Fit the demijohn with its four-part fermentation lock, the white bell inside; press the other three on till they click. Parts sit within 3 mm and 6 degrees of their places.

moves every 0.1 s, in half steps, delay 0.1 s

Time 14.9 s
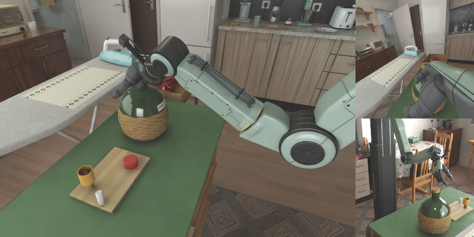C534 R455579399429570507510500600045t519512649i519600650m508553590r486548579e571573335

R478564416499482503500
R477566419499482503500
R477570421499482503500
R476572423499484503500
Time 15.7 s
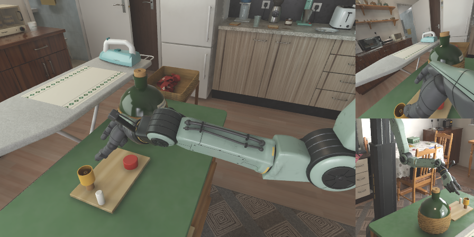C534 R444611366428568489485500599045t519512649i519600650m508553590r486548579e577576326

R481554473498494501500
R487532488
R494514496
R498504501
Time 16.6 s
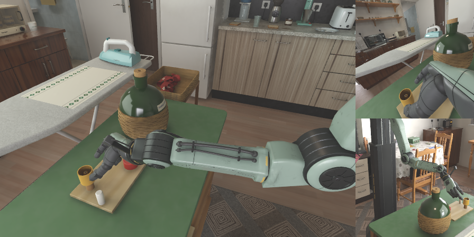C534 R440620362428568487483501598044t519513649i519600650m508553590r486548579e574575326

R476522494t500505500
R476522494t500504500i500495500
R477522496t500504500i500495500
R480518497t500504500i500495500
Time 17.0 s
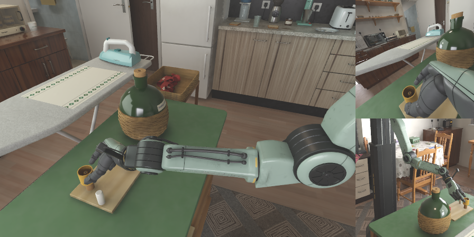C534 R435625361428568487483501598034t519518649i519593650m508553590r486548579e568573326

R486512497t500504500i500496500
R492508497t500504500i500496500
Rt500504500i500496500
R500500500t500504500i500496500
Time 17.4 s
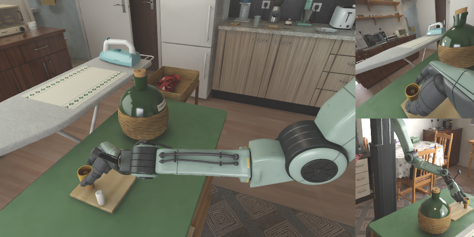C534 R433627360428568487483501598027t519523649i520588650m508553590r486548579e565571326

Rt500504500i500496500
Rt500504500i500496500
Rt501500500i500501500
Rt501507499i501493499m500500499r500500499
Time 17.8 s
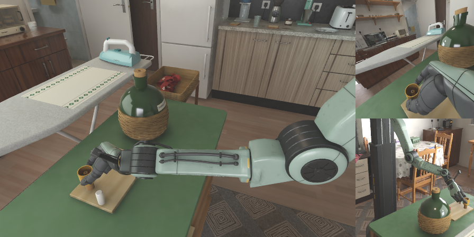C534 R433627360428568487483501598024t519526649i520586650m508552590r486548579e565571326

Rt501515497i502486497m500499496r500500496
Rt502520495i503480495
R500496500m500500496r500500496
R500482500t502520495i503480495m500500496r500500497
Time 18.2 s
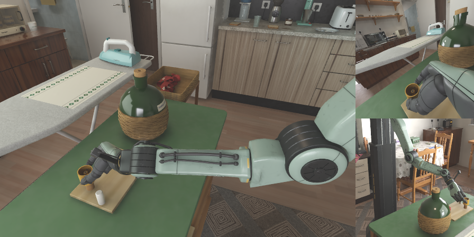C534 R433627360428568487483501598021t520528648i520584650m508552586r486548575e565572326

R500466500t501520495m500500496r500500497
R501452502m500500496r500501497
R503440507500502500500m500500496r500501497
R510426524501506502500
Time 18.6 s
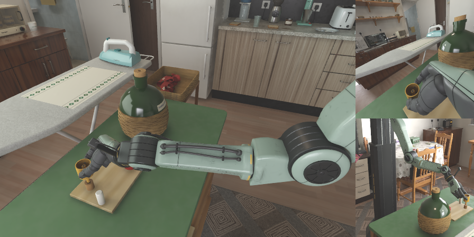C534 R433617361428568487483501599021t519528648i520584650m508552580r486549572e567572326

R517416543501508502500m500500497r500501497
R524416555500510500500
R527420563500512500500m500501498r500501498
R526426567500512500500
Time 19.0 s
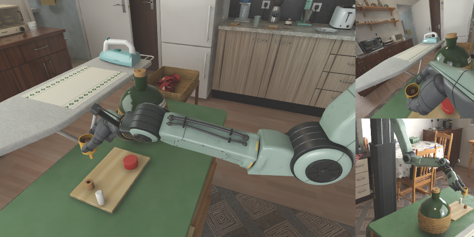C534 R438598372426567493491500600021t519528648i520584650m508552577r486550569e569573328

R526428571502512499500m500502498r500502499
R529430573502514499500
R529432573500514500500
R529432574500514500500
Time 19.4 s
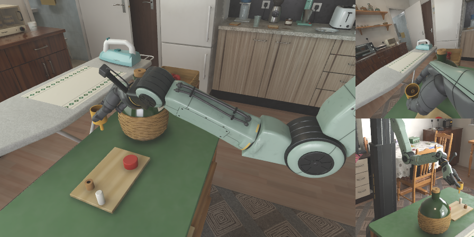C534 R445583388426568500500500600022t519528648i520584650m508554576r486552568e568572333

R530434576500514500500
R531438578500514500500
R531440578500514500500
R532440580500514500500
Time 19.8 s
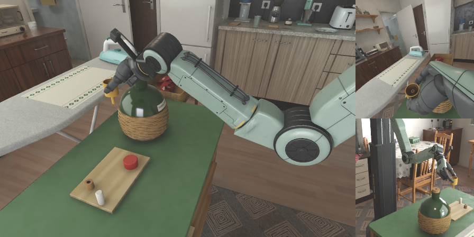C534 R452569405427567508511500599022t519528648i520584650m508554575r486552568e565570339

R534444581502514499500
R535448583502514499500
R534452586500512500500
R535462587500512500500
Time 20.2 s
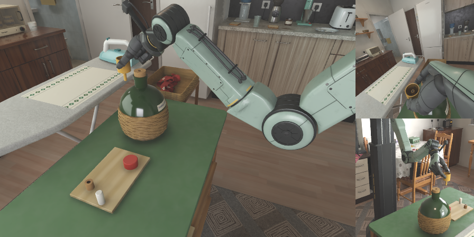C534 R459557424428567515520500598022t519528648i520584650m508554575r486552568e562566347

R534474586502510499500
R530494570502508499500
R522510549500506500500
R510514526
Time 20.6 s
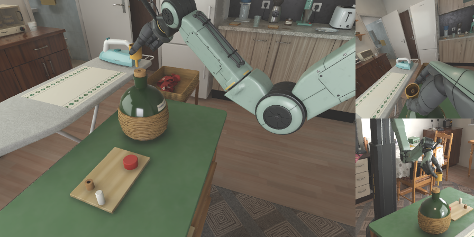C534 R466556440429568519526500597022t519528648i520584650m508554575r486552568e562563354

R504508509
hold
hold
Rt503520496
hold
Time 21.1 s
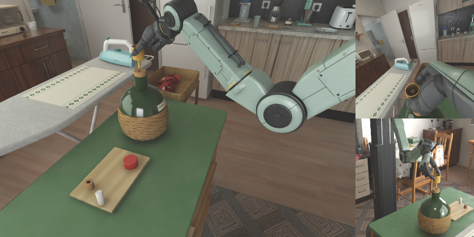C534 R466557441429568519526500596022t519528648i520584650m508554575r486552568e562563355

R500502500
R500506500499500498500
R498510501497500497500
R498512501
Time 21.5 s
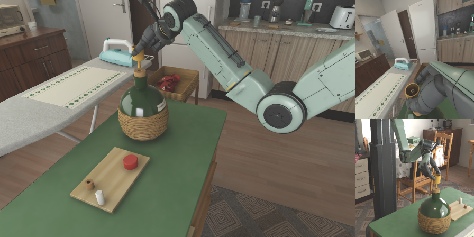C534 R466558441430568519526500596022t520528649i520584650m508554575r486552568e562563355

R500516500
R502520499
R502522499
R500526500
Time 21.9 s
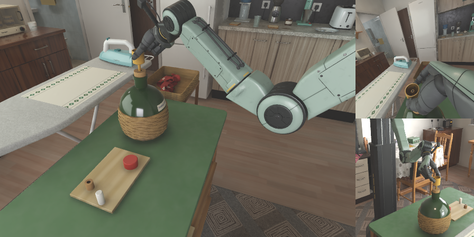C534 R466561441430569518526501596022t520528649i520584650m508554575r486552568e563564354

R500524500
R500518500
R500510500
hold
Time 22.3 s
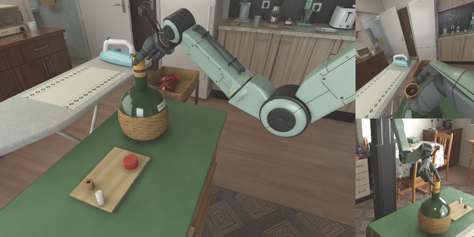C534 R466566441430569518526501596022t520528649i520584650m508554575r486552568e564565353

hold
hold
R500500500500498500500t500510498i501490498
Rt501500500i500499500
R500500500500498500500t500499500i500501500
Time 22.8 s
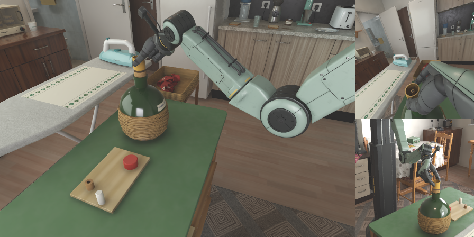C534 R466566441430569518526501597022t520527649i520584650m508554575r486552568e564565353

hold
Rt500499500i500501500
R500498500i500501500
R500490500500502500500t500495500i500505500m500500501r500500501
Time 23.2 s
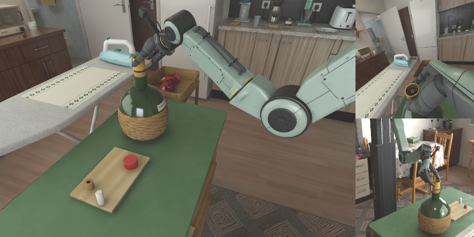C534 R466566441430569517525501597026t520525649i520587650m508554575r486552568e564565353

R499480498t500492500i500508500m500499506r500498505
R499468496500502500500t500494500m500499507r500499506
R499462492i500503500m500500507r500499506
R497472482m500500507r500499506
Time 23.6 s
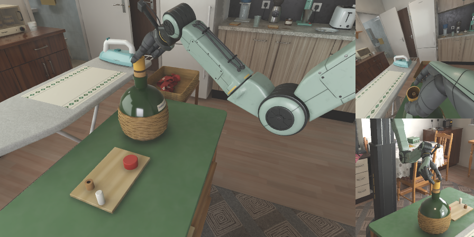C534 R466560440430569519526501596035t520519649i520594650m508553582r486551573e562564354

R493488471m500499506r500498505
R490498465m500499505r500498504
R491506467
R496512478t499500500
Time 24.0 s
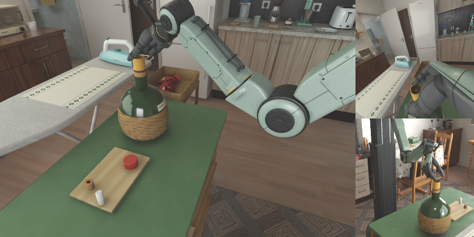C534 R464559433430569519526501596035t520518649i520594650m508552589r486548579e562565351

R497516488r500500501
R499520496
R501522497
R501522497i499500500
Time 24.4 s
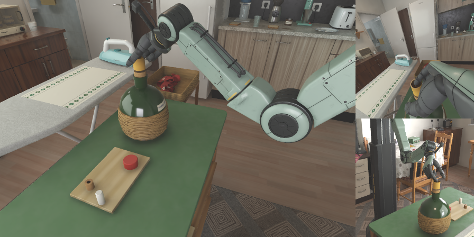C534 R464562432429568519526500596035t519518649i521593650m508552589r486548580e563566349

R501530497
R499536498i497500500
R499540498
R497538499
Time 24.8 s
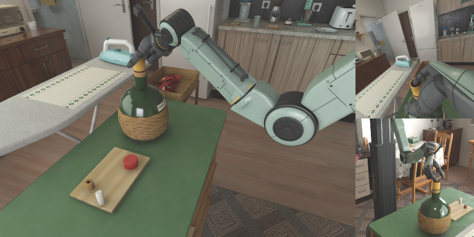C534 R465563431429567521526498596035t519518649i523594650m508552589r486548580e565567348

hold
hold
R496522501t500504500i496498500
R495504504i496496500
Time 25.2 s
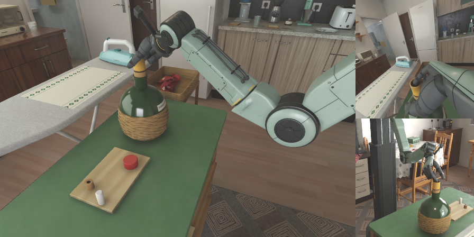C534 R465563431429567521526497596035t519519649i523595650m508552589r486548580e565567348

R496482500i497496500
R496462489493498498500i498496500
R496462458496494500500t500505499i500496499r500500499
R497486428498492501500t501511499i501491499m500500497r500500497
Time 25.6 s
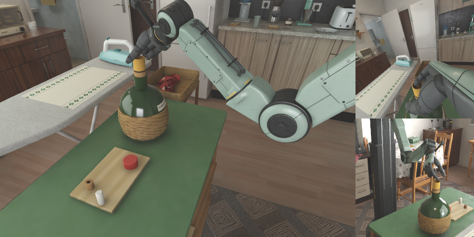C534 R464557428430569517524501597029t519523649i520590650m508552589r486548580e562566349

R497516411500490500500t500499500i500499500m500500501r501500500
R496538407500486500500t500496501i500502501r500500501
R494552410500484500500
R493560412500486500500t500498500
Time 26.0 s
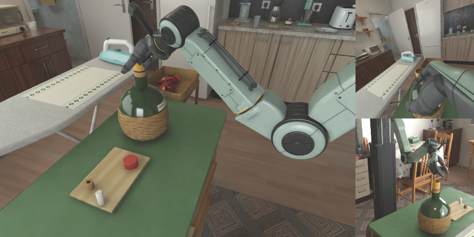C534 R463564407428569511515500599028t519523649i520589650m508552590r487548579e569571339

R494562414500484500500
R495566416499484498500
R496568420498484501500
R495570422498482501500
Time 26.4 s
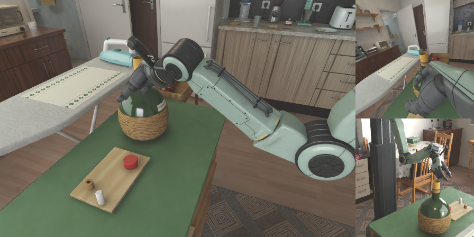C534 R461578389428569503504500600029t519523649i520589650m508552590r486548580e579576330

R495572422500482500500
R494574425500484500500
R492576426500484500500
R491578428500484500500
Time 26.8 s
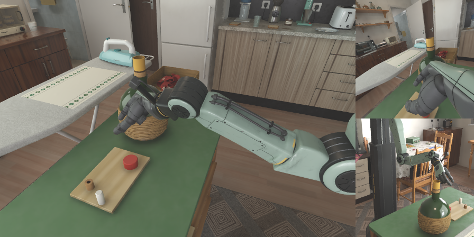C534 R459595371428569494492500600029t519523649i520589650m508552590r486548580e587579325

R492578430500484500500
R491580433500486500500
R488582436500488500500
R485582441498488501500
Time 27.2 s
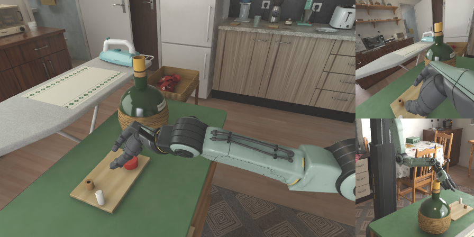C534 R457612356429569487481499598029t519523649i520589650m508552590r486548580e591580322

R485570456498490501500
R486552475
R491530488499498498500
R496516495
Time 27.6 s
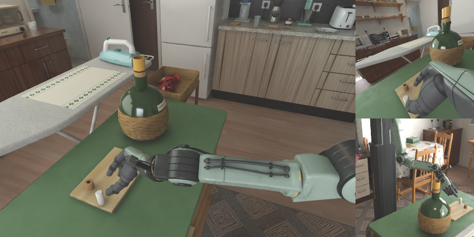C534 R454624349430569483477500597029t519523649i520589650m508552590r486548580e589580322

hold
hold
hold
hold
R491508499t500504500i500496500
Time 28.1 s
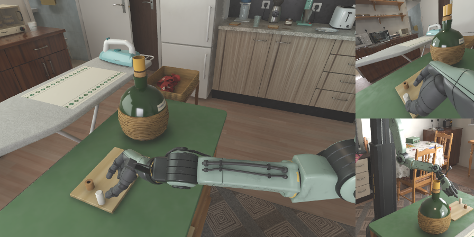C534 R454625349430570483477500597029t519523649i520589650m508552590r486548580e589579322

R481516497t500506500i500494500
R476522494
R476524492t500505500i500494500
R478522494t500504500i500494500
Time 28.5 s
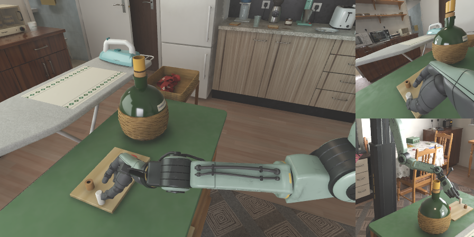C534 R449630348430570483477500597020t520529649i520583650m508552590r486548580e584578322

R481518495t500504500i501494500
R488514496t500504500i501493500
R493508498t500504500i501493500
Rt500504500i501494500
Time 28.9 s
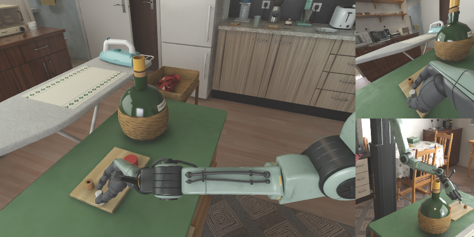C534 R446633347430570483477500597011t520533649i521575651m508552590r486548580e580577322

Rt500505500i501494500
Rt500505500i501494500
R500500500t500503499i500496499m500500499
Rt500507498i500492497m500500497r500500498
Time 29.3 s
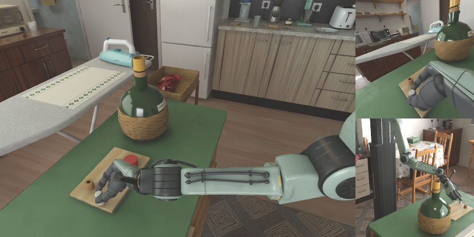C534 R446633347430570483477500597007t520536649i522571651m508552590r486548580e580577322

Rt501511496i502489495m500499496r500500496
Rt501512497i502489496m500500496
Rt501513497i502488497m500500496r500500496
R500498500i501488497m500500496r500500497
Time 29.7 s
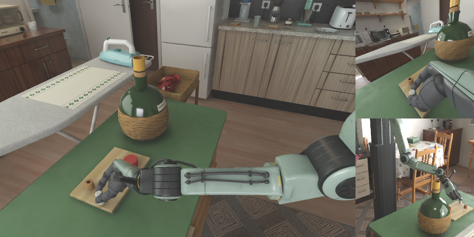C534 R446633347430570483477500597006t520536649i522571650m508552585r486548575e580577322

R500486500m500500496r500500497
R501470502m500500496r500501497
R503450514500504500500
R507432529500506500500m500500496r500501497
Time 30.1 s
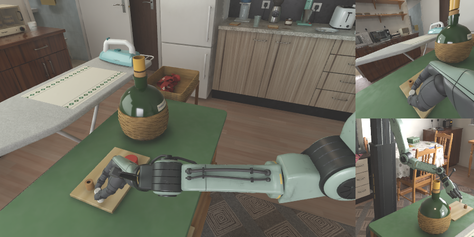C534 R446626348430570484478500598006t520536649i521571651m508552580r486549572e581578322

R509420544500508500500
R511418554500510500500m500501497r500501497
R512418562500512500500
R513420566501512502500
